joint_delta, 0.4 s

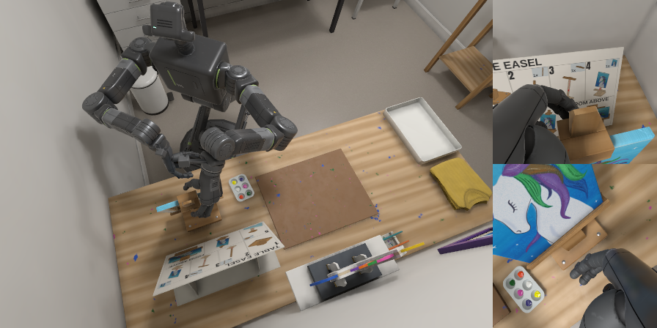R joints 98 3 -72 83 -90 81 -66, 436 190 203, -48 66 -58, 69 -12 -71, 72, tips 15 3 124, 24 90 126, 6 90 125, -10 41 66, -21 40 59. L joints 109 52 -62 85 -103 94 -88, 597 298 349, 24 -59 -77, -67 -68 30, 68, tips 16 -5 125, 24 -88 126, 7 -90 125, -10 -41 62, -21 -39 57. Torso joints 198. Base. Camera 770 554 1145, -40 -16 -90, -37 93 -1

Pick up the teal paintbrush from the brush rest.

R504499502500503503503501t500499500i500500500m500500500l500500500 L533522511451500516409490t499495500i499504500m499506500r500501504l500500502 B500500500
